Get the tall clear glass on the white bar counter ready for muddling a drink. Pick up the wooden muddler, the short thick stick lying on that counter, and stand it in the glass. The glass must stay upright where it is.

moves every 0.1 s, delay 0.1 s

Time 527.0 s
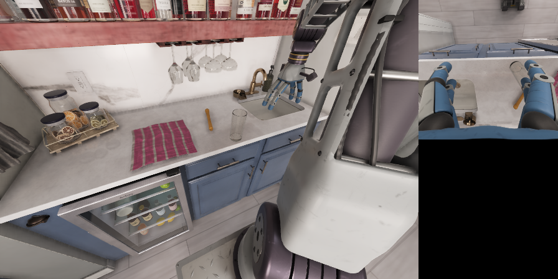C541 R580566385500600500407500462126t518426647i518574647m482574647r482426647e551474300

hold
R494500504t500504500i500496500m500496500r500504500
R485500509500501500500t500507500i500493500m500493500r500507500
R474501516500502501500t500510500i500491500m500491500r500509500
R464501522501503501500t500510500i500490500m500490500r500510500
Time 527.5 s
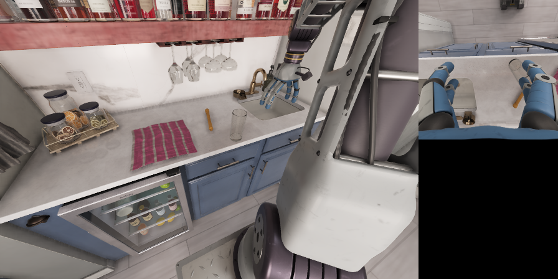C541 R576566388500600500407500463120t518432647i518568647m482568647r482432647e550475301

R456502527501503501500t500508500i500490500m500490500r500510500
R453502528501503502500t500506500i500489500m500489500r500511500
R452503528501504502500t500505500i500489500m500489500r500511500
R452504528501504501500t500506500i500489500m500489500r500511500
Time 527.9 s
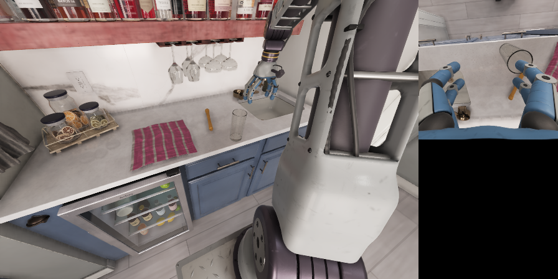C541 R557567399498600501405498468096t518443647i518555647m482555647r482445647e546477308

R452508527501503501500t500507500i500489500m500489500r500511500
R452513526501503501500t500508500i500489500m500489500r500511500
R453519522501504501500t500508500i500490500m500490500r500510500
R454526519501504500500t500508500i500496500m500496500r500504500
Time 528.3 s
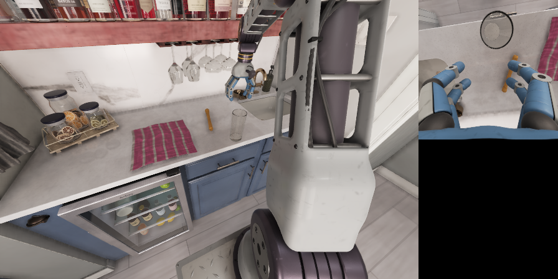C541 R536572411497600502404498473074t518451647i518542647m482542647r482458647e539482317

R456531513501504500500t500508500i500497500m500497500r500503500
R458536506500504500500t500499500
R461538500499505499500t500506499i500485497m500485497r500515497
R463540498499505499500t500502500i500499500m500499500r500501500
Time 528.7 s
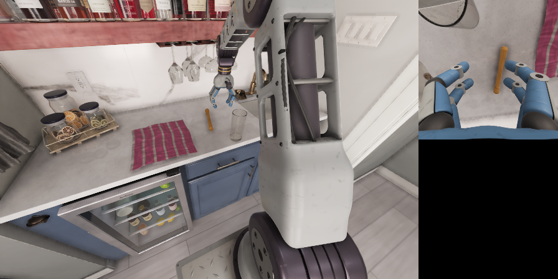C541 R517586416498600502402499479064t518457647i518537647m482537647r482463647e530489326

R469538497499505500500t500505500
R477535497499504500500
R485529497499504500500i500503500m500503500r500497500
R492523498
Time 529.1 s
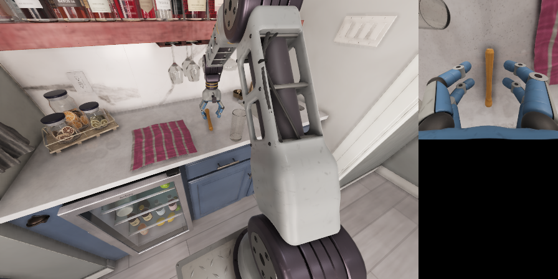C541 R505602415500600500401500486058t518463647i518536647m482536647r482464647e523494332

R497513500500502500500
R499506500
hold
hold
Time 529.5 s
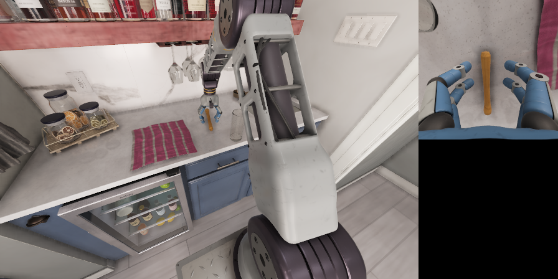C541 R504607414500600500401500489058t518463647i518537647m482537647r482463647e521497334

R501500500
R502506500t500504500i500496500m500496500r500504500
R502513500t500508500i500493500m500493500r500507500
R502518499t500510500i500490500m500490500r500510500
R502520499500501500500t500504499i500494499m500494499r500506499
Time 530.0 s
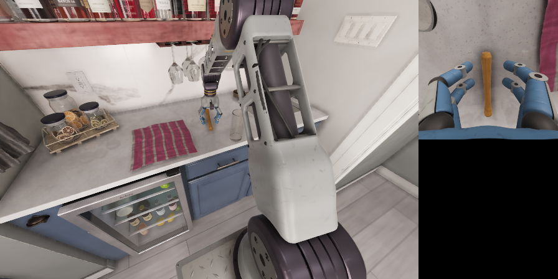C541 R504609414500600500401500488051t518467647i518534647m482534647r482466647e522498335

R502519500t500514496i500480495m500480495r500520495
R501516500t500503500i500498500m500498500r500502500
R500512500t500502500i500497500m500497500r500503500
R500509500t500496502i500506502m500506502r500494502
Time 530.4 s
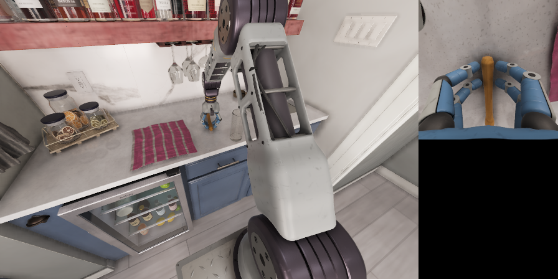C541 R505617414500600500401500489025t518479645i518520644m482520644r482480644e521501338

R500506500i500503501m500503501r500497501
R500504500
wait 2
R500501500t500503501i500498501m500498501r500502501
R500499500t500504500i500496500m500496500r500504500
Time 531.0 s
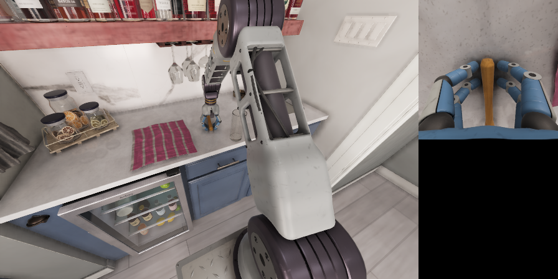C541 R505620414500600500401500489032t518476646i518524646m482524646r482476646e521502339

R500499500t500505500r500504500
Rt500506500i500495500m500495500r500505500
R500499500t500505500i500496500m500496500r500505500
Rt500506500i500496500m500496500r500505500
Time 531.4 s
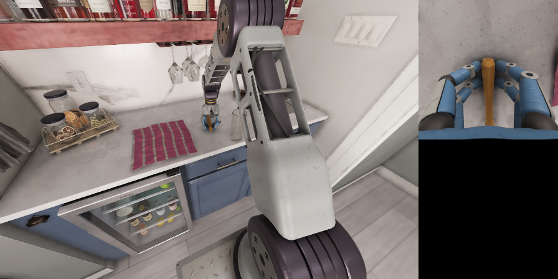C541 R505619414500600500401500489022t518482647i518520647m482519646r482481646e521502339

Rt500500499i500501500m500495500r500505500
R500499500t500506497i500492497m500493497r500507497
R500494500499502501500t500517492i500475489m500477490r500522490
R500488500498504503500t500527487i500462480m500465480r500534480
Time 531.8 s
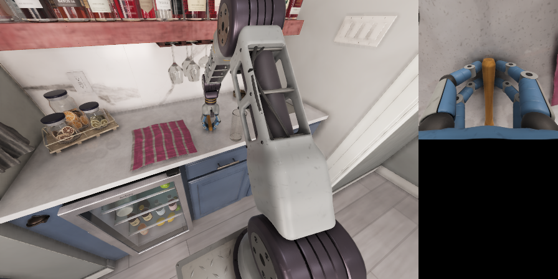C541 R505619414500600500401500490020t518483646i518519646m482517647r482484646e521502338

R500481500496506505500t500529485i500460477m500461477r500538477
R499476501495508506500t500528485m500462477r500537477
R499470501494510508500r500536478
R500466501493512509500
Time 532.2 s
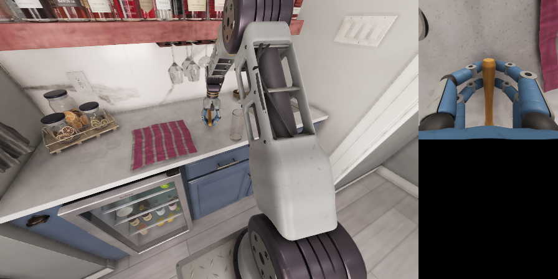C541 R504610414492599494400492500016t518485646i518518646m482516646r482486645e523500337

R501463500492513510500
R502464499491512511500
R505464497491512512500
R507466496491512511500
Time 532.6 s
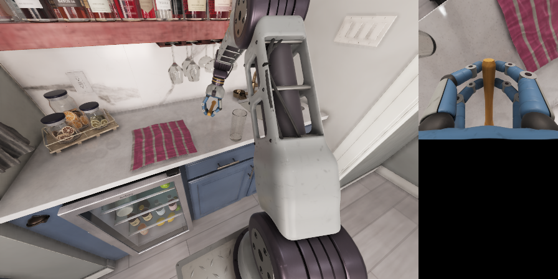C541 R504594414474596485405478520016t518485646i518518646m482516646r482486645e529498336

R510466495491513511500
R512469494491512512500
R514469493491512512500
R514470493491512511500
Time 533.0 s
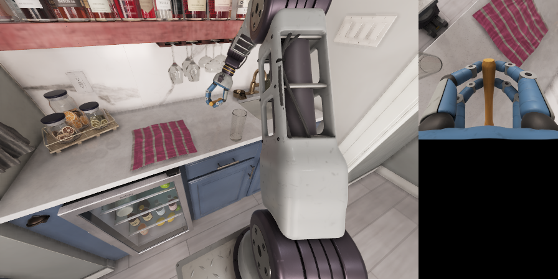C541 R508580411455587480415466541016t519485646i518518646m482516646r482486645e536495334

R516471492491512511500
R517472491491511512500
R518471490491511512500
R517471490491511512500
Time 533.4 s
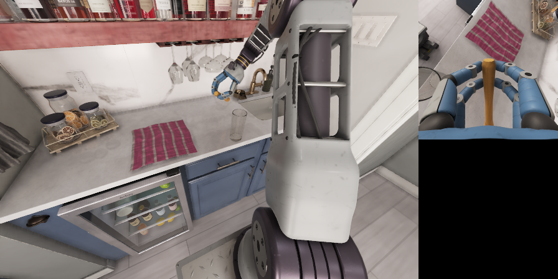C541 R515567407437575479431459560016t519485646i518518646m482516646r482486645e544493331

R517473491490511512500
R518474491490511512500
R518473490490511512500
R518473490491511512500
